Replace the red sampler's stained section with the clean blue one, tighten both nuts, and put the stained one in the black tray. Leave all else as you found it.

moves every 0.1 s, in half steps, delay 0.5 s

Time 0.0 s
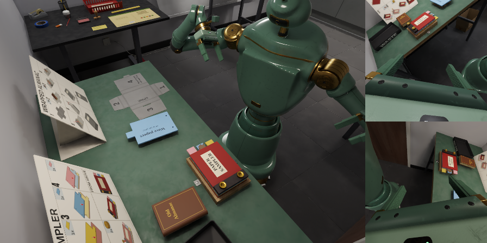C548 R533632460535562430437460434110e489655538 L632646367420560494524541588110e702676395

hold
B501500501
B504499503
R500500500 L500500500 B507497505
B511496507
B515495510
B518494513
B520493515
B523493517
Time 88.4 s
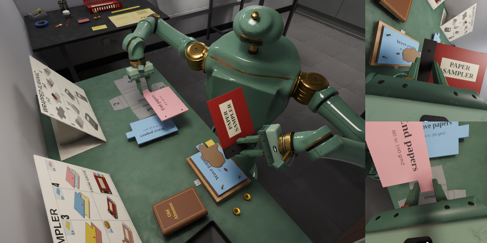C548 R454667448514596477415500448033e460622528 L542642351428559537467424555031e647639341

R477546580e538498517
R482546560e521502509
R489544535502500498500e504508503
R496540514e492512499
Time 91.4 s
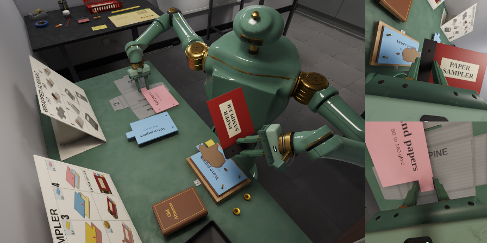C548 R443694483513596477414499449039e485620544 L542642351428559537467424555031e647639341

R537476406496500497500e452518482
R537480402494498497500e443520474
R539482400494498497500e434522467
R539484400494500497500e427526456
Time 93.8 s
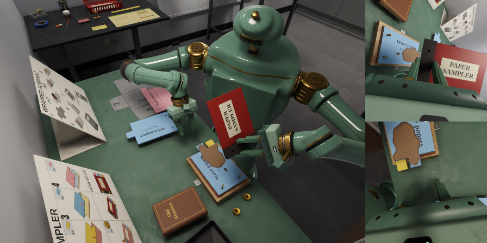C548 R504676392520592467415500448044e438643457 L542642351428559537466424555031e647639341

hold
hold
hold
hold
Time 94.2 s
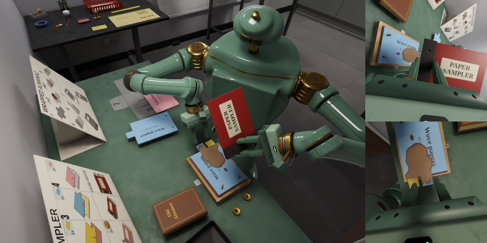C548 R515675383521591466415500448044e444644439 L542642351428559537466424555031e647639341

hold
R500500502
hold
hold
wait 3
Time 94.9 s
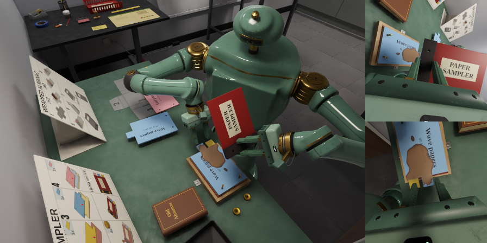C548 R516676383521591465415500448044e445644438 L542642351428559537467424555031e647639341

hold
R502508498506500503500
R503516496511500506500
R503520494515500508500
R503520496515500510500
R504524499511500508500
R502528498507500505500
R500528500
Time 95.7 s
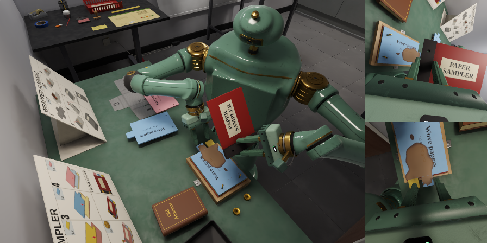C548 R516677383520593468415500448044e445644437 L542642351428559537466424555031e647639341

R500520500
R502510502
hold
hold
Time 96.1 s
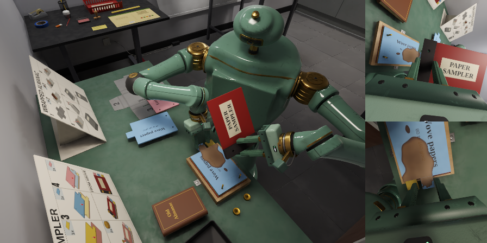C548 R516681382515596476415500448044e448643432 L542642351428559537467424555031e647639341

R500500502500500500460
R500500502500500500460
R500500500500500500464
hold
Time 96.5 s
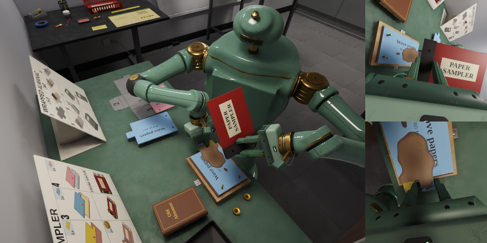C548 R517686382514596478415500448044e448645431 L542642351428559537467424555031e647639341

hold
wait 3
R500486500
R500472500
R502462500
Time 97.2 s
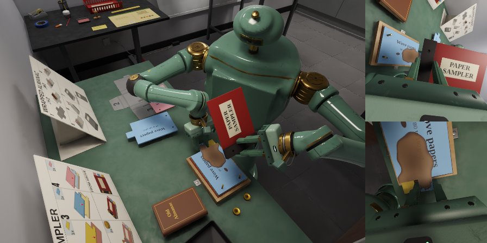C548 R516686382514596478415501448033e448645431 L542642351428559537467424555031e647639341

R502462502
R502462502
R502466500
R502472500
R500478500
R500486502
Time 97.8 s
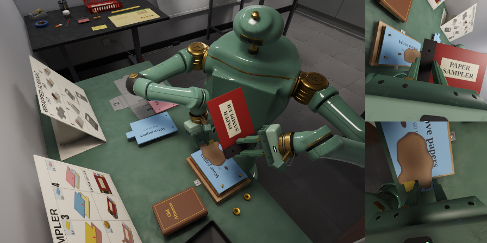C548 R516681381514597478415501448033e448642430 L542642351428559537467424555031e647639341

hold
hold
R500498500498500500500
R497498504
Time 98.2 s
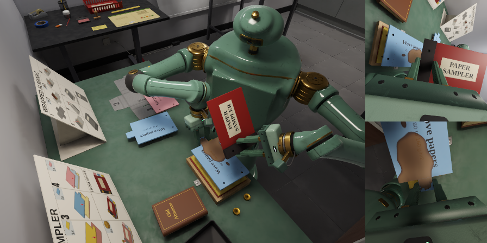C548 R517674382514597478415501448033e449638430 L542642351428559537467424555031e647639341

R487498524
R472498547498502500500
R456498561498508500500
R448498560500516498500
R458500529502528498500
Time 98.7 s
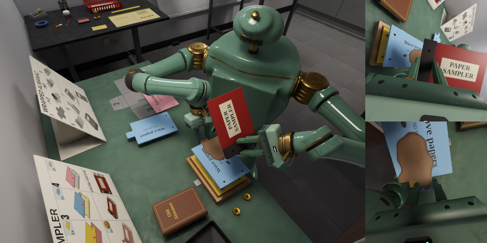C548 R516673382514597478415500448033e449637430 L542642351428559537467424555031e647639341

R472500494502536500500
R481498473500538502500
R482496469498538500500
R482498471498538500500
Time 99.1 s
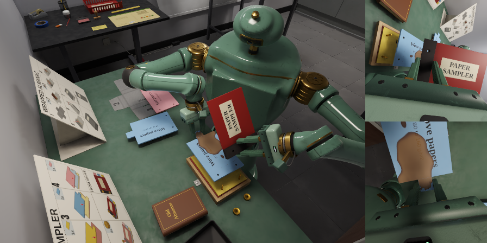C548 R511673390513596476414500450033e444637439 L542642351428559537467424555031e647639341

R483498474498536500500
R484498472498536500500
R484498472498538500500
R482498471498538502500
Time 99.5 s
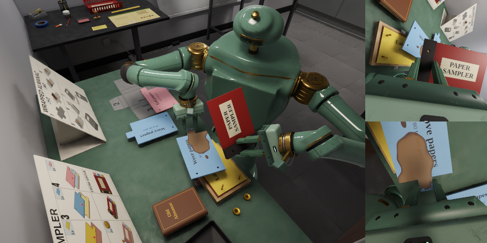C548 R504673391508597475404500471033e441637443 L542642351428559537466424555031e647639341

R481498473500538502500
R483498474500538500500
R483498474498538500500
R483498474498538502500
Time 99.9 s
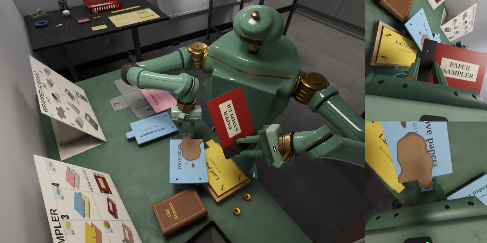C548 R500673385501597474400501499033e443637440 L542642351428559537466424555031e647639341

R483498474498538502500
R483498474498536500500
R483498474498536500500
R483498476498538502500e513482481
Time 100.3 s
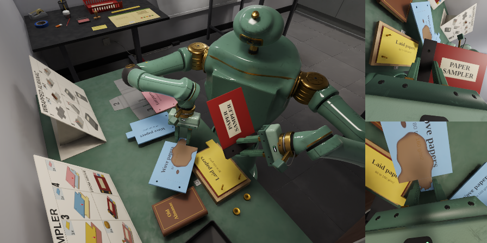C548 R496673378493597476404500528033e445636436 L542642351428559537466424555031e647639341

R483500476500538502500
R485518476498534502500e512492483
R486542480498528502500e508510489
R491564489498516502500e503526494
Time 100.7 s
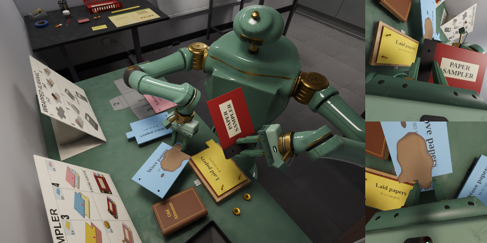C548 R492673372486597478416500554033e447635432 L542642351428559537466424555031e647639341

R498572498e500528500
R500564502e500526502
R501548504
R502526502
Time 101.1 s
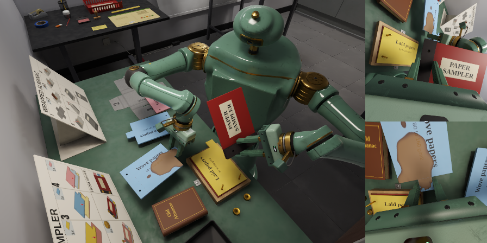C548 R489674368481597483431500573033e450633428 L542642351428559537466424555031e647639341

hold
hold
R500496502
hold
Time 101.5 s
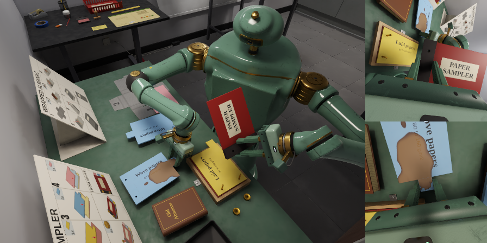C548 R487689365479596484439500579033e450638427 L542642351428559537467424555031e647639341

hold
R500500500
R500504502
R500506502
R500508502
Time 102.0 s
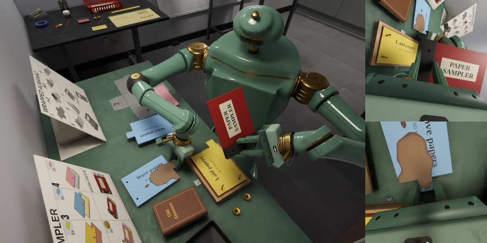C548 R487693365479596484439500579033e450640427 L542642351428559537467424555031e647639341

R502508502
R502508502
R500498502
hold
R500498500
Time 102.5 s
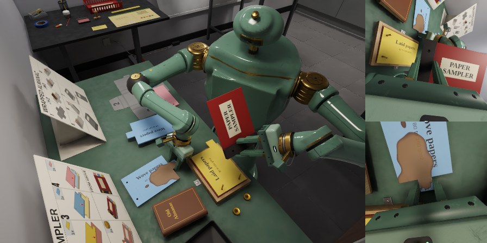C548 R487693365479596484439500579033e450641428 L542642351428559537467424555031e647639341

R502498500
hold
hold
R500498500500500502510
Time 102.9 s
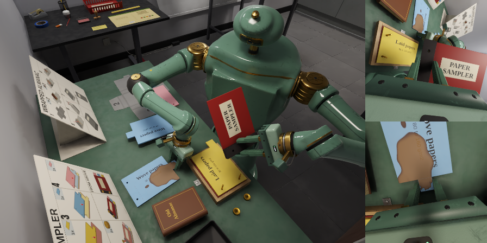C548 R487694366479596484439500579033e450641428 L542642351428559537467424555031e647639341

R500498500500500500506
hold
R500500502
R500500502500500502505
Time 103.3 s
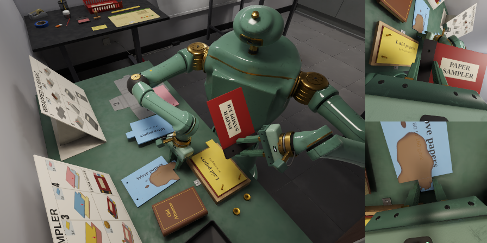C548 R487694365479596484439500579033e450641428 L542642351428559537467424555031e647639341

R500482502
R500456502500498500500
R493452505500488500500
R485470510500472500500
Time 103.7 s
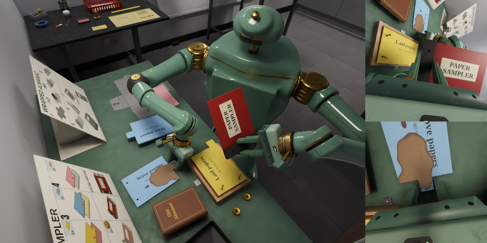C548 R487694365479597484439500579039e450641427 L542642351428559537467424555031e647639341

R480486514500464500500
R478494513502462500500
R478496513502462500500
R478496515500462500500
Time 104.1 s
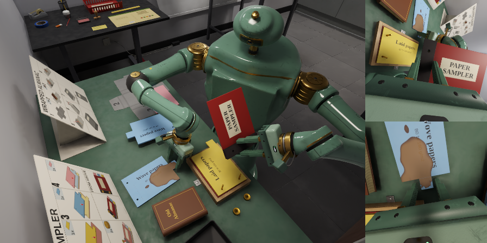C548 R487689366479596484438500578044e450638427 L542642351428559537467424555031e647639341

R478494515500462500500
R478494515500462500500
R478494515500462500500
R478496515500462500500
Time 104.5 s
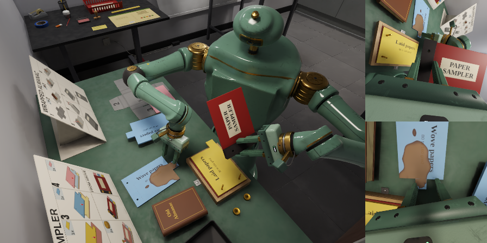C548 R483686368483596480422499563044e446636434 L542642351428559537467424555031e647639341

R478496515500462500500
R478496515502462500500
R480496516502462500500
R480496517500462500500
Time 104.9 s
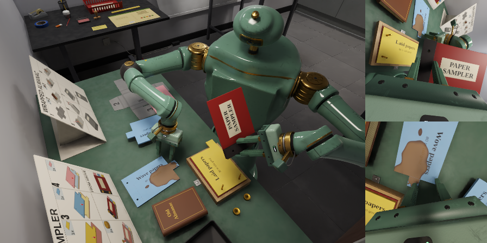C548 R479685371489596476408499538044e442636442 L542642351428559537467424555031e647639341

R478494517500462500500
R478494517500460500500
R480496516502462500500
R480496517502462500500
